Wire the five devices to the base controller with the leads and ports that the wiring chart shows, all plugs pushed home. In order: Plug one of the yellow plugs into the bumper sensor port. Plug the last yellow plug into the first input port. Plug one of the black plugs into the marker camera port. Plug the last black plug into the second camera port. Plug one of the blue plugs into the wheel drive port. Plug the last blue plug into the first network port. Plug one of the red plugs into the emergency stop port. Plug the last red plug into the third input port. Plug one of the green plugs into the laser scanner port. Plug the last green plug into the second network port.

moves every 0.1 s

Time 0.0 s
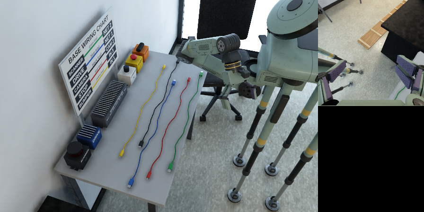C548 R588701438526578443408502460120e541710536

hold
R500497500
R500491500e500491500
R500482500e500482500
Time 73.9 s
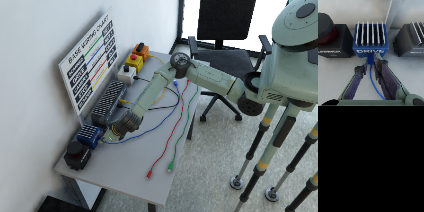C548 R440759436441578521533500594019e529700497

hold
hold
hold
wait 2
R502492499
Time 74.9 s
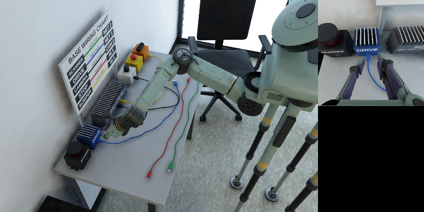C548 R447749437442578524539500592034e531694498

R540484530500514499500
R542492540500515499500
R542497544500515499500e524486529
R541500546500515499500
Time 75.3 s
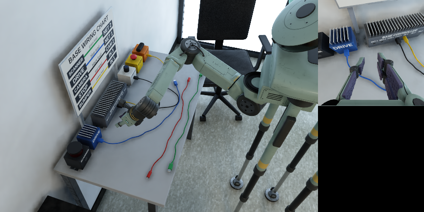C548 R464745453448578535556500583034e539688508

R541501547500515499500
R541501547500516499500
R540501546500515499500
R540501546501515499500
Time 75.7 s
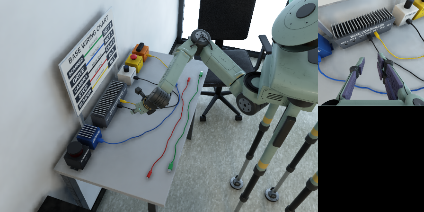C548 R481745472456578545572501569034e551685521

R540501546501515499500
R541500546500516500500
R542501547500516500500
R542501547500516499500
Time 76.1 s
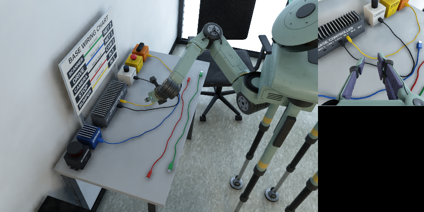C548 R497745491466578553585501553034e566683531

R540501546500515499500
R540500545500515499500
R541500546499515499500
R540501545499515499500
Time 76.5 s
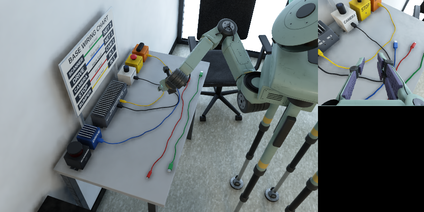C548 R514745509478579558594501534034e585683539

R540504546499516499500
R534506540499515499500
R529509536499514499500
R521512528499513499500
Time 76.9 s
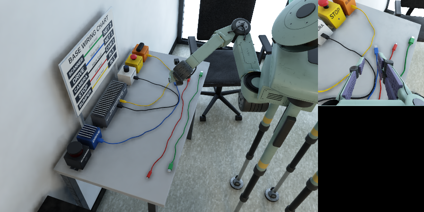C548 R526747524490580559599501516034e603684543

R513514521499511499500
R506513513499507499500
R502510507500503500500
R501507504
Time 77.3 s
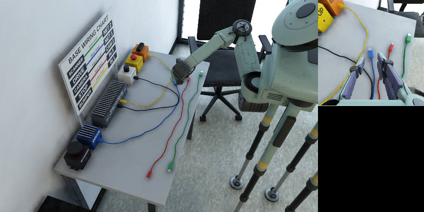C548 R530753530497580559600500505034e606687544

R500503502
hold
hold
hold
R500505503500498500493
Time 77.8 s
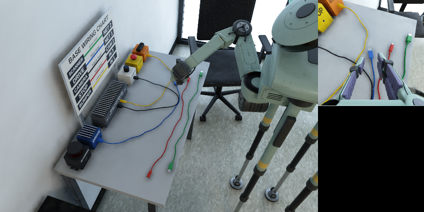C548 R530753531497580559600500506034e606687544

R501510506500496500500
R501515510500493500500
R500517512500492500500
R500519512500492500500
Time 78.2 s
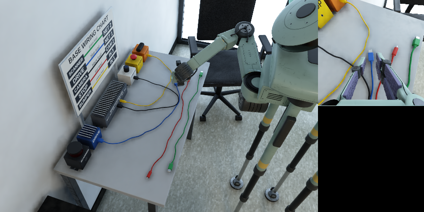C548 R530760535491580559599500515027e610690545

R499516509500494500500
R499512506
R500508504
R500504502
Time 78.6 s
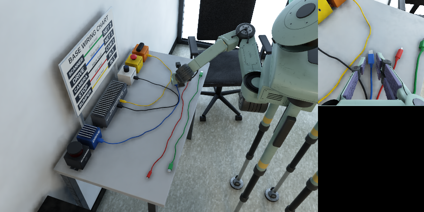C548 R530764537489580559598500519027e612693546

hold
hold
R500502501500500500473
hold
hold
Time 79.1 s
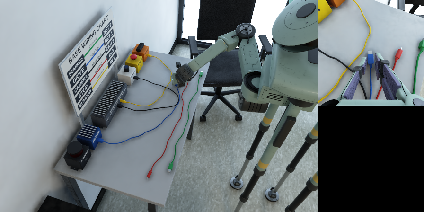C548 R530764538489580559598499519018e612693546

hold
R499502500
hold
hold
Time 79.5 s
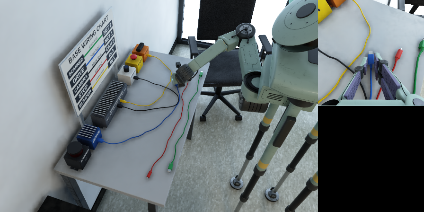C548 R530764538489580559598499519016e612693546

hold
hold
R499502500
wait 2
R499497500
R498491498
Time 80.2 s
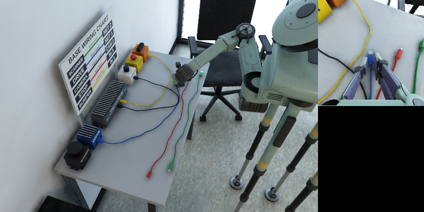C548 R530764538489580559598500519016e612693546

R491483490499496500500
R483479480500492500500
R475481468500489500500
R470485459500486500500
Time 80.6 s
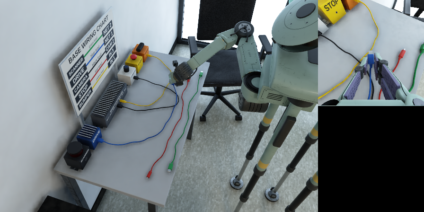C548 R524756530483580557596500528016e607689545

R468491455500484500500
R467495452500484501500
R467498451500484501500
R468499453500484500500
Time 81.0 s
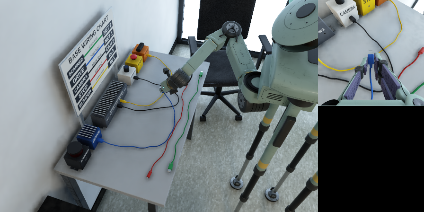C548 R510754511471580552587500549016e590688542

R468499453500484500500
R468500452500484501500
R468500452500484501500
R468500452499484501500
